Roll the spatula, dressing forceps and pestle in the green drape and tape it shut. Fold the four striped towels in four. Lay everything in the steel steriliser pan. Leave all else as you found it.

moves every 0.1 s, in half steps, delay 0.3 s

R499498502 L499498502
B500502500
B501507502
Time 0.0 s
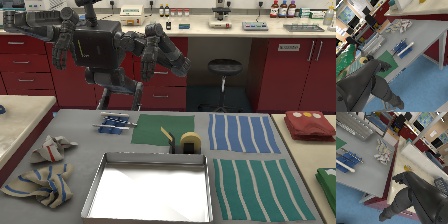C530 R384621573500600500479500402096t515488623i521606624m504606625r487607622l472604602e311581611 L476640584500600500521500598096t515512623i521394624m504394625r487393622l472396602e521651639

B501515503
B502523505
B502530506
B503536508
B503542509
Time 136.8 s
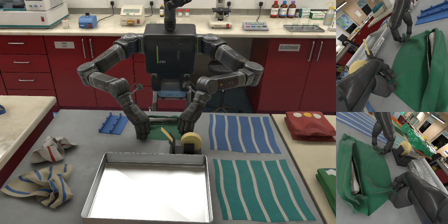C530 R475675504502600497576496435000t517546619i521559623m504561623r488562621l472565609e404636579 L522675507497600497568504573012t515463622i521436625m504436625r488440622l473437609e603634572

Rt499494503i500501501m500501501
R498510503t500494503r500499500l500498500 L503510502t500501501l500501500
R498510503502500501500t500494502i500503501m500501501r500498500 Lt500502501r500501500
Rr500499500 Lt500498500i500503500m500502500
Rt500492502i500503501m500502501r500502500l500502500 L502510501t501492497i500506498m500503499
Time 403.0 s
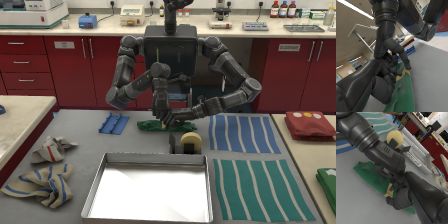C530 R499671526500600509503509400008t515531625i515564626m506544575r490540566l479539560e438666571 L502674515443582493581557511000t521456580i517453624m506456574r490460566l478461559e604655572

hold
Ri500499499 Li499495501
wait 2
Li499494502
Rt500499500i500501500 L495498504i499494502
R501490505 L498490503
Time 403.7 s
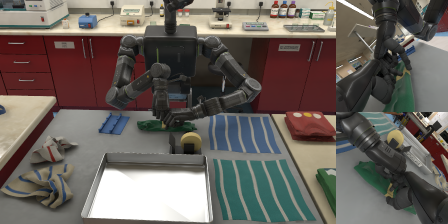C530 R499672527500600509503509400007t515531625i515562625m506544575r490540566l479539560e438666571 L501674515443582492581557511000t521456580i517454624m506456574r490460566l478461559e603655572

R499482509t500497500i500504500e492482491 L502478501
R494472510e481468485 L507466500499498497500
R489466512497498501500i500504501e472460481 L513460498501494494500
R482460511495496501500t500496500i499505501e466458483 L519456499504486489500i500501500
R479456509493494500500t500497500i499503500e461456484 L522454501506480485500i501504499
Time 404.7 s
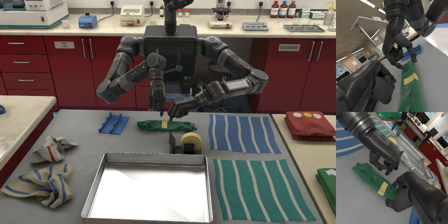C530 R494660529499600503507503400019t515523625i515571626m506544575r490540566l479539560e429655567 L507662514454588488585547525000t521456580i517451625m506456574r490460566l478461559e610643571

R475470504491496499500t500498500i500502500e453458505 L526472503506476482500
R477478503492496498500t500494500i500506500e459466507 L523478504506480485500
R482484503494496499500t500498500i500501500e465476508 L519486504505484487500
R484490504496496500500t501494500i500506500e473482507 L514494504504486489500
R489492503496498500500i500504500e480482507 L510494503502490492500
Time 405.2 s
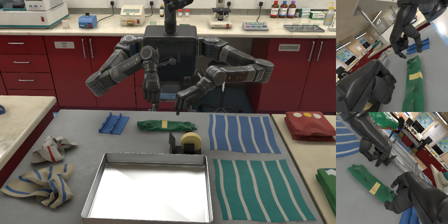C530 R488652529500600495512495401027t515518625i515576625m506544575r490540566l479539560e418644566 L515654514471595486584533544000t521456580i517452625m506456574r490460566l478461559e614629571

R494494503t500497500
hold
hold
hold
Lt500500502i499497501m500500501
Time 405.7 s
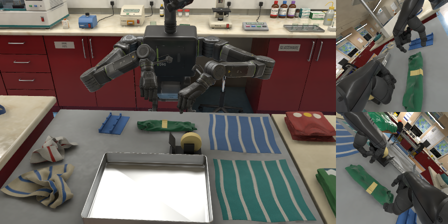C530 R486650530501600491514491401036t515512625i515581625m506544575r490540566l479539560e411639568 L518653514478597486582526552000t521456580i517452625m506456574r490460566l478461559e615625571

Lt499502518i499483504m500499512r500501505l500500501
Lt497519538i500465504m499488533r499498526l501503514
Lt495542540i502457501m498459546r497471550l499490539
Lt496551523i504463497m499446537r496443548l495456546
Lt498536505i502477495m499458515r498443526l494434525
Lt499517498i502487497m500477501r501467505l496451504
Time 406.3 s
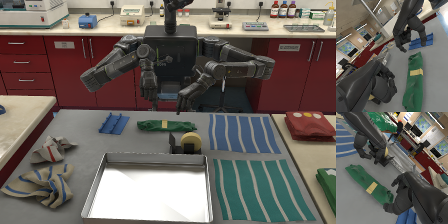C530 R486650530501600491514491401036t515512625i515581625m506544575r490540566l479539560e411639568 L518653514478597486582526552012t519465610i517426629m505451600r490461585l479464569e615625571

Lt499507498m500488499r501484498l499476493
Lr500491498l500492496
hold
Rt500499500i500502500
Rt500494500i501508501m499501511r500499505l500499501
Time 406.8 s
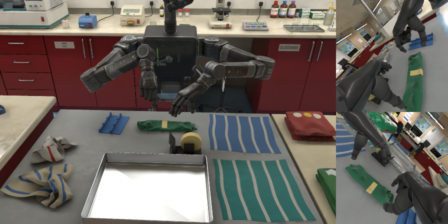C530 R486650530501600491514491401036t515512625i515581625m506544575r490540566l479539560e411639568 L518653514478597486582526552096t515512623i520395624m504395625r488396622l472398604e615625571

Rt500486501i503516501m498509532r499501524l501497513
Rt500480499i505517500m498537546r496527549l499509537
Rt500483498i505514498m498559536r497558548l494542546
Ri503508498m500551516r499558527l492562528
Rm500527502r501534506l495550505
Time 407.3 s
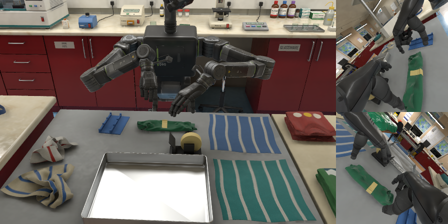C530 R486650530501600491514491401064t515498625i518598626m504555609r489543595l480536578e411639568 L518653514478597486582526552096t515513623i521395624m504394625r487393622l472396602e615625571

Rm500509499r501515498l499524494
Rr500509498l500510495
Rm500501500
L499496502
R499488502e505500503 L499488502e496504500
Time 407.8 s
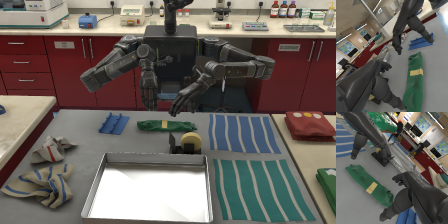C530 R486650530501600491514491401096t515488623i521606624m504606625r488602622l472600605e411639568 L518653514478597486582526552096t515513623i521395624m504394625r487393622l472396602e615625571

R500472504e511496509 L500472504498500499500e489504503
R500454504e514482515 L500454504e484496507
R500442504497500501500e517472519 L499442506e482486508
R498436503e518466517 L498434503e479478509
R499442502e515464518 L499440502e480476507
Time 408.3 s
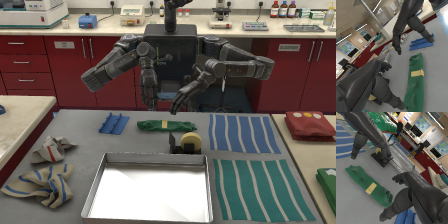C530 R486647530501600491514491401096t515488623i521606624m504607625r488607621l472604603e412639568 L518650514478597486582526551096t515513623i521395624m504394625r487393622l472396602e615626572

R500450500e511464518 L500450500e483472509
R500456500e509466517 L500456500e485472510
R499456502e509468517 L499456502e486472508
R499456502501500498500e510468515 L497456501e484472507
R499458502e512470516 L497458501e484476507
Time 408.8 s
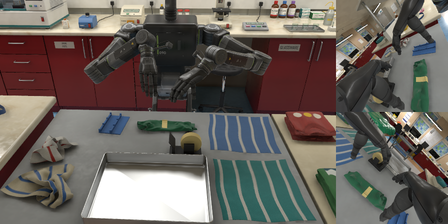C530 R486633530500600490514490401096t515488623i521606624m504607625r488607621l472604603e416630573 L518636515478597486582526552096t515513623i521395624m504394625r487393622l472396602e610620574

R500462500e513476517 L500462500e483480509
R500474500e512484519 L500474500e482486511
Re513498514 L499490502e484500507
R499498502502500501500 Le490506501
hold
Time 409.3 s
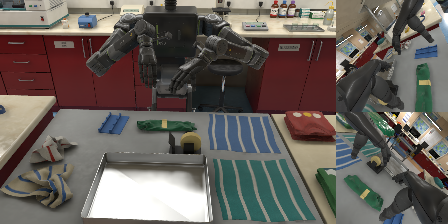C530 R486623530501600491514491401096t515488623i521606624m504607625r488607621l472604603e419623576 L518626514478597486582526551096t515513623i521395624m504394625r487393622l472396602e607614576

L500496500500500500500
L499494502
hold
R498496503
B500502500
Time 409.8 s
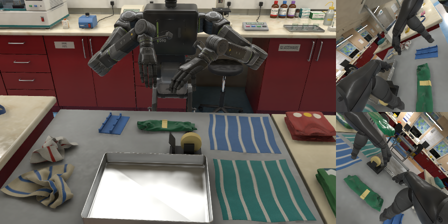C530 R486623530501600492514492401096t515488623i521606624m504607625r488607621l472604603e421623578 L518626514478597486582526552096t515513623i521395624m504394625r487393622l472396602e605614577

B500509500
B500519500
B500528500
B500537500
B500545500
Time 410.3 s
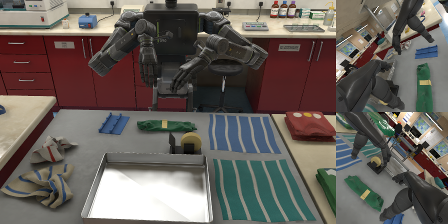C530 R487623530501600492514492401096t515488623i521606624m504607625r488607621l472604603e422622578 L519626514479597486582525551096t515513623i521395624m504394625r487393622l472396602e607614577

B500552500
B499556500
B499560500
B500563500
B500563500
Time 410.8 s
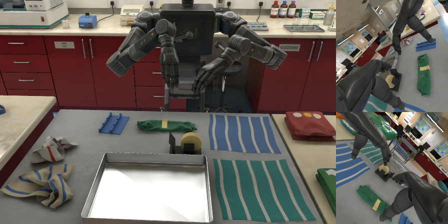C530 R511623529501600492514492401096t515488623i521606624m504607625r488607621l472604603e444622577 L543626513479597486582526552096t515513623i521395624m504394625r487393622l472396602e628614576

B500561500
B500559500
B500554500
B500549500
B500542500
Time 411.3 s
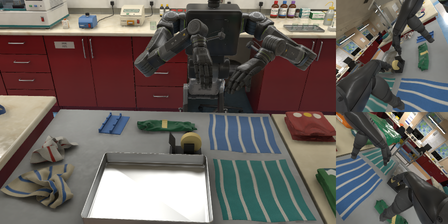C530 R545623527500600492514492401096t515488623i521606624m504607625r488607621l472604603e477623576 L577626511478597486582526552096t515513623i521395624m504394625r487393622l472396602e661614575

B500534500
B500524500
B500515500
hold
hold
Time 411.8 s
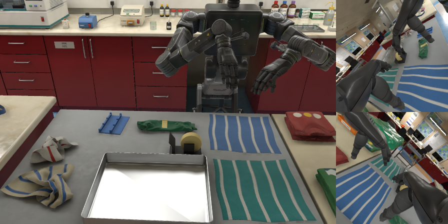C530 R569623526500600492514492401096t515488623i521606624m504607625r488607621l472604603e501623575 L601626510478597486582526552096t515513623i521395624m504394625r487393622l472396602e686614573

B500500500
hold
hold
hold
hold
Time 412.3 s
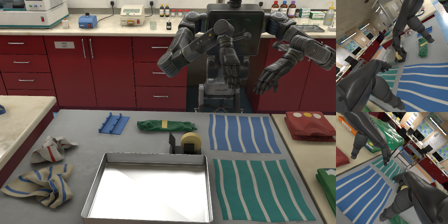C530 R570623526501600492514492401096t515488623i521606624m504607625r488607621l472604603e505623574 L602626510479597486582526551096t515513623i521395624m504394625r487393622l472396602e690614573

hold
hold
hold
hold
hold
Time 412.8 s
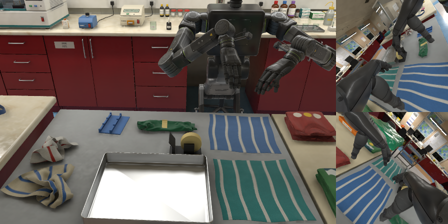C530 R571623526501600492514492401096t515488623i521606624m504607625r488607621l472604603e506622574 L603626510478597486582526552096t515513623i521395624m504394625r487393622l472396602e690614573

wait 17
R496502500i500499500m500499500r500499500 L501498503500496500500t500497501i500502501m500502500r500502500l500501501
R490504497500502500500t500502501i500498501m500497500r500498500l500499500 L503500502501492498500
R484510491500504500500 L504502500503488499500
R481514489500504500500i500497501r500497500l500498501 L507504500504484498500t500497501i500503501m500502500r500502500
R478520485502504501500t500503501i500496501r500497500 L509508501505480496500t500495501i500501500m500501500r500502500l500502501
R475524483503506499500t500509502i500493501m500497500r500495500l499500500 L509512501505476496500t500490502i500504501m500502500r500504500l500503502
R473528482501508498500t500504501i500497500m500495500 L510516499505474496500t500498500i501502500m500504500l500501501
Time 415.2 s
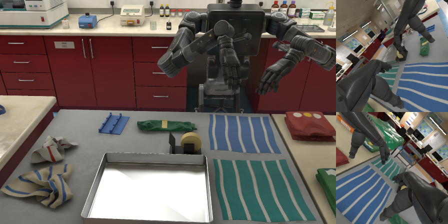C530 R569625525500600492512492401096t515490624i521604625m504604625r488605621l473600605e504623575 L604626510480597486579525557096t515510624i521397625m504396625r487396622l472397603e691614574

R472530484500508500500t500508502i500497501m500498501r500495500l500499501 L512522500506474497500t500494501m500503500r500504500l500503502
R474532485500506500500t500498499i500500499m500498500 L512524500506474497500t500502499i500494498r500502500l500501500
R478534485500506500500t500500499i500497500m500496500r500496500l500498501 L509528501505474496500t500498499i500496498m500505500r500505500l500504502
R480536486501506498500i500498499 L507530500505474496500l500501501
R482536487502506501500t500502499i500496500m500495500r500496500l500498501 L507532500506474494500t500497500i500500499m500505500r500505500
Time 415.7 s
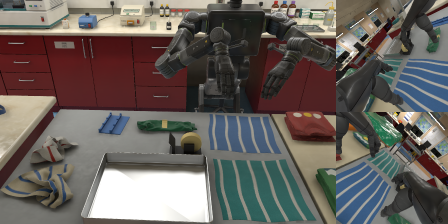C530 R563631521500600493508493401087t515497625i521598626m504600626r488599621l472597606e501626578 L606630510485598487567520571086t515503625i521405627m504400625r487400622l472400605e691615574

R483538490502506501500t500503500i500496500m500495500l500497501 L507534500507474495500i500503498m500504500l500503502
R484538491500506500500t500504500i500496500m500495500r500495500l500496502 L506536501506474497500t500496500m500505500r500504500l500505502
R486540492501508498500t500505500i500496500m500495500 L506538501505472496500t500497500i500495499m500501500r500499500l500501501
R488542493501508498500i500496500m500495500r500495500l500496501 L504540500505472496500t500485500i500498501m500504500r500501500l500501501
R491542495502506501500t500504500i500496500m500496500 L502542501505474496500t500497500i500504499m500504500r500504500l500503501
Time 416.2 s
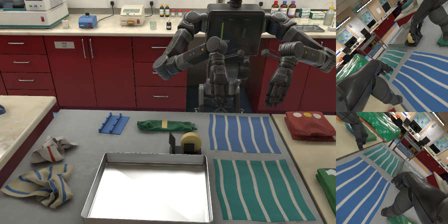C530 R559640517500600495503495400079t515499624i521593626m504594626r488593621l472594607e499630582 L609638509491599490550513585079t515500625i521406628m504406625r488407621l472404607e690617574

R493544496502506501500t500504500i500496500m500495500r500496500l500496501 L503542499505474496500t500497500i500507499m500505500r500505500l500505502
R495544497500506500500t500504500i500496500 L503542499506474494500i500505499m500504500r500505500l500505501
R497546501500506500500t500504500i500497500m500496500r499497500l500497500 L502546501507474495500t500501500i500503500m500501500r500504500e480514495
R497546501500504500500t500501500i501500500m500499500 L501546503505480496500t500490499i500503500m500503499r500503500l500502500
R499550502t500509500i500496500m500497500r500498500l500498500 L499550502502486497500t500500499i501500500m500502500l500501500
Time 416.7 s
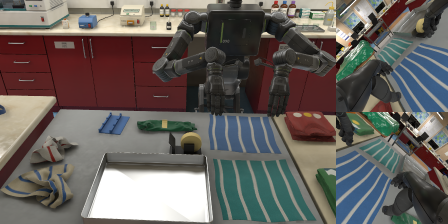C530 R556651515500600496497496400066t515505625i521586626m504586626r488587621l472588609e498634585 L610648509496600493530508595066t515491625i521410626m504412625r488411622l472409609e686622574

R501552503t500502500i500498500m500498500e495516516 L500556500t500499500i500503500m500504500r500503500l500502500
R501554503t500503500r500498500l500499500 L502562501500498500500t500501500r500503500l500503500
R499550502 L501558503
R499544502t500499500 L501552503i500503499m500502500r500502500
R499532502t500501500i500499500m500499500 L499538502r500501500
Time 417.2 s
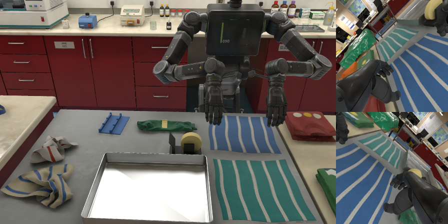C530 R556663515500600497494497400054t515513625i521582626m504582626r488583621l472584609e498639589 L611661509500600496515504599059t515489624i521413626m504416625r488416622l472414609e682627575

R501522503 L499528502t500499500i501500500m499500500
R501510503t500501500 L499514502i500502500
hold
Li500502500
Lm501501500
